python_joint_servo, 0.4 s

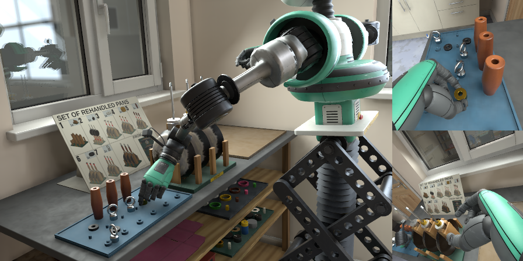R joints 76 105 -70 137 132 -25 31, 389 -183 383, 1 88 -47, 100 -2 0, 21, tips 14 22 125, 15 72 126, 6 43 74, -10 40 66, -22 39 59. L joints 55 61 -86 101 29 -92 170, 447 409 23, 41 14 -90, 32 -95 0, 10, tips 16 -28 124, 15 -62 126, 7 -44 67, -10 -40 59, -21 -40 54. Torso joints 288. Base. Camera -275 1145 490, 55 -80 -25, -83 -56 -6
right.servo_j([1.327, 1.836, -1.230, 2.389, 2.295, -0.439, 0.548])
right.gripper.move(0.021)
right.move_thumb(0.014, 0.022, 0.125)
right.move_index(0.015, 0.072, 0.126)
right.move_middle(0.006, 0.043, 0.074)
right.move_ring(-0.010, 0.040, 0.066)
right.move_little(-0.022, 0.039, 0.059)
left.servo_j([0.965, 1.070, -1.494, 1.756, 0.509, -1.609, 2.960])
left.gripper.move(0.010)
left.move_thumb(0.016, -0.028, 0.124)
left.move_index(0.015, -0.062, 0.126)
left.move_middle(0.007, -0.044, 0.067)
left.move_ring(-0.010, -0.040, 0.059)
left.move_little(-0.021, -0.040, 0.054)
torso.move(0.288)
base.move(0.000, 0.000, 0.000)

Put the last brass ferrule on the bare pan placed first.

right.servo_j([1.329, 1.838, -1.229, 2.390, 2.298, -0.441, 0.547])
right.move_little(-0.021, 0.040, 0.059)
left.servo_j([1.027, 1.127, -1.494, 1.854, 0.544, -1.661, 2.927])
left.gripper.move(0.000)
left.move_thumb(0.016, -0.036, 0.123)
left.move_index(0.016, -0.054, 0.124)
left.move_middle(0.007, -0.045, 0.064)
left.move_ring(-0.010, -0.041, 0.058)
left.move_little(-0.021, -0.041, 0.052)
